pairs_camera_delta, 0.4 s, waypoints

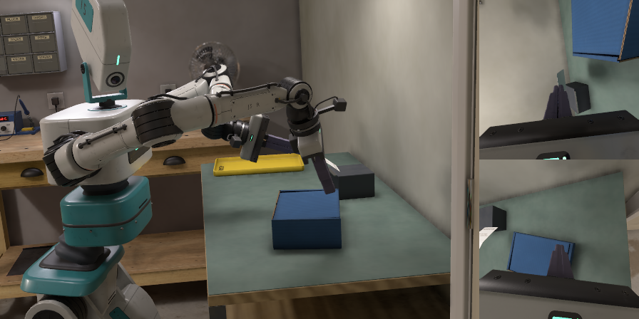R 207 64 1444, 36 79 49, -6 55 -84, 0. L 177 -24 1731, 96 27 8, -28 94 22, 0. Base. Camera 548, -7 -97 -23

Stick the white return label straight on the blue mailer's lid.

R: position x=+0 y=+1 z=+0 rotation rx=+0.0 ry=+0.0 rz=-0.1 grip=+1 | L: position x=-41 y=+40 z=-148 rotation rx=+0.0 ry=+7.1 rz=+1.5 | base forward=+0 left=+0 turn_left=+0.0
